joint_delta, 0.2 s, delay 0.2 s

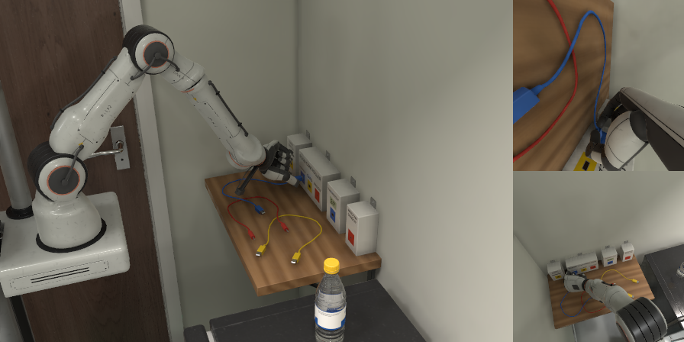R joints -13 41 109 -34 -36 -42, 743 219 35, 82 -10 -57, 0 99 -17, 2, tips 30 49 155, 26 80 156, 9 64 89, -15 60 80, -31 60 72. Torso joints 578. Base. Camera 176 -1283 936, 24 85 -47, 95 -30 -4

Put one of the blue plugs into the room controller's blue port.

R504508478480506514498t500535479i507469479m500500500r500500500l501500500 B500500500
